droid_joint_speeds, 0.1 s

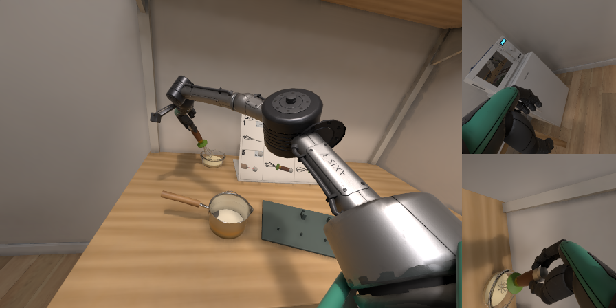R joints 124 26 -123 48 73 -58 17, 766 -360 199, 6 -59 -80, 100 4 4, 17, tips 15 29 124, 24 61 125, 6 62 125, -10 43 56, -22 42 50. L joints -7 43 66 130 59 -98 1, 346 521 162, 12 11 -99, -96 -22 -14, 60, tips 15 -9 125, 21 -84 125, 4 -85 125, -12 -85 122, -27 -87 109. Torso joints 181. Base. Head -38 18. Camera 167 -58 435, 67 -59 -45, -61 -78 13

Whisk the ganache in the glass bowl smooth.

[-0.14, -0.08, -0.06, 0.43, -0.74, -0.16, 0.44, 0.98, 0.000, 0.000, 0.000, 0.000, 0.000, 0.000, 0.000, 0.000, 0.000, 0.000, 0.000, 0.000, 0.000, 0.000, 0.000, -0.02, -0.04, -0.01, 0.02, -0.02, 0.02, -0.02, 0.37, 0.000, 0.000, 0.000, 0.000, 0.000, 0.000, 0.000, 0.000, 0.000, 0.000, 0.000, 0.000, 0.000, 0.000, 0.000, 0.010, 0.000, 0.000, 0.00, 0.00, 0.00]
